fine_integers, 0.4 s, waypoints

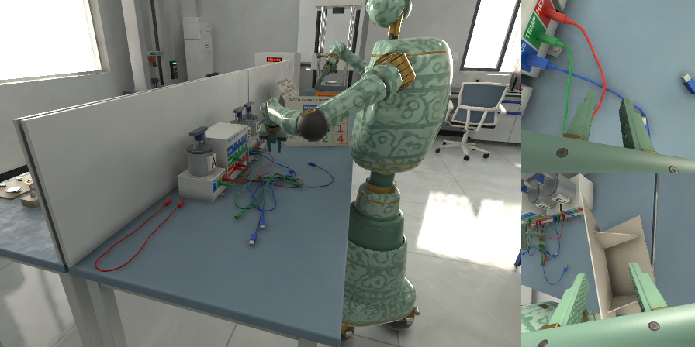R 353 -458 314, 35 55 -75, 26 -83 -49, 50. L 453 117 88, 5 -47 -88, -99 -10 0, 30. Base. Camera 148 1288 499, 27 -87 -40, -95 -30 1
35266,-45840,31364,-25029,-1983,-5657,5020,45285,11740,8810,20524,-18524,5234,2962,0,0,0

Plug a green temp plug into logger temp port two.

35277,-45852,31358,-25032,-1983,-5656,5020,43039,13986,8655,15934,-22123,3943,2962,-2,-2,-2
